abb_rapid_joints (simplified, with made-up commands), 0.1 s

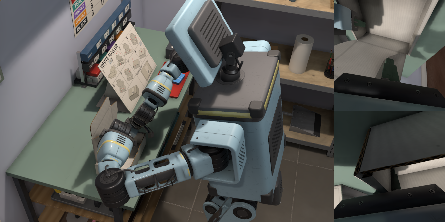R joints 86 20 -108 94 -143 64 -91, 508 -59 21, 50 4 -86, -8 100 0, 10. L joints 92 42 -95 113 -132 60 -98, 509 121 149, 51 -24 -83, 7 97 -23, 0. Torso joints 491. Base. Camera -147 1141 1447, 26 -69 -68, -94 -35 1
T_ROB_R: MoveAbsJ [86.0,20.0,-108.0,93.9,-142.5,64.2,-90.8], v10, fine, tool0;
T_ROB_R: g_MoveTo 9.5;
T_ROB_L: MoveAbsJ [91.8,41.8,-95.2,113.4,-132.4,60.4,-97.6], v10, fine, tool0;
T_ROB_L: g_MoveTo 0.0;
Set_torso [490.9];
Set_base [0.0,0.0,0.0];

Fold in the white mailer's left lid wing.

T_ROB_R: MoveAbsJ [85.1,19.3,-108.5,92.9,-144.8,64.4,-89.2], v80, fine, tool0;
T_ROB_R: g_MoveTo 9.1;
T_ROB_L: MoveAbsJ [92.4,40.5,-95.1,111.4,-131.7,61.1,-98.2], v80, fine, tool0;
T_ROB_L: g_MoveTo 0.5;
